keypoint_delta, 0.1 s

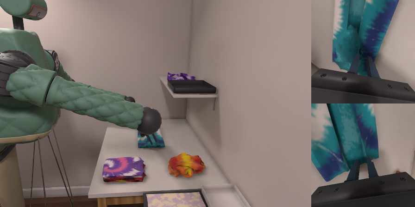R -2 655 1365, 42 91 4, 90 -42 9, 22. L -105 652 1660, 42 91 4, -90 42 -10, 22. Base. Camera 1472, 1 27 96, 100 -2 0

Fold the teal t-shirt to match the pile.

R488487499 L487488498501500501501500501 B500500500
